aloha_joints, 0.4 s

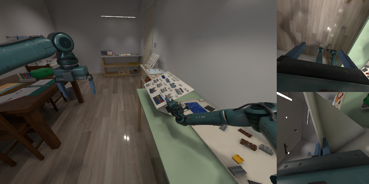R joints 80 52 -122 85 -45 -52 28, 655 -341 155, 100 0 1, 1 -45 -89, 3. L joints 109 31 -90 74 103 -103 44, 534 183 345, 0 0 -100, 0 -100 0, 110. Torso joints 396. Base. Camera 118 -17 568, 85 -16 -51, -19 -98 0
[1.896, 0.544, -1.572, 1.289, 1.795, -1.806, 0.772, 1.00, 1.402, 0.907, -2.124, 1.491, -0.785, -0.906, 0.481, 0.03, 0.396, 0.000, 0.000, 0.000]

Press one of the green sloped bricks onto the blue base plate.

[1.895, 0.546, -1.572, 1.291, 1.796, -1.806, 0.772, 1.00, 1.358, 0.766, -2.152, 1.443, -0.728, -1.014, 0.180, 0.01, 0.396, 0.000, 0.000, 0.000]
